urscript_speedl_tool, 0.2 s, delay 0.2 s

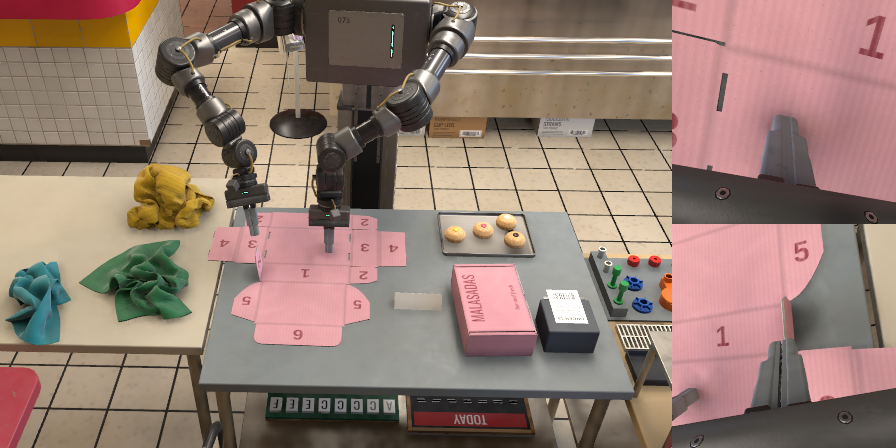R -215 1201 1489, 18 84 -52, -98 17 -7, 0. L -18 1296 1533, -1 96 -27, -100 0 5, 0. Camera 2092, 0 62 78, 100 0 0

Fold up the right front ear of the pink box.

speedl(in_tool([-0.203, 0.087, -0.074, -0.33, -0.37, 0.05]), a=5) # right
rq_move(243) # right
speedl(in_tool([0.000, 0.000, 0.000, 0.00, 0.00, 0.00]), a=5) # left
rq_move(255) # left
